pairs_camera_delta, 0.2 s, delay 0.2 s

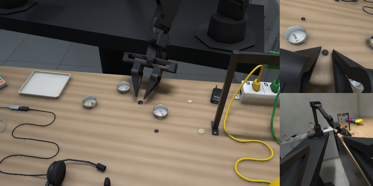R -411 -331 774, 99 13 -11, -17 69 -70, 66. L 5 3 705, -26 97 -2, -93 -24 29, 22. Camera 510, -2 -73 -69

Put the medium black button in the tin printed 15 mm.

R: position x=+0 y=+0 z=+0 rotation rx=+0.1 ry=+0.1 rz=+0.0 | L: position x=+1 y=+3 z=+4 rotation rx=+0.6 ry=+0.3 rz=-0.3 grip=-1
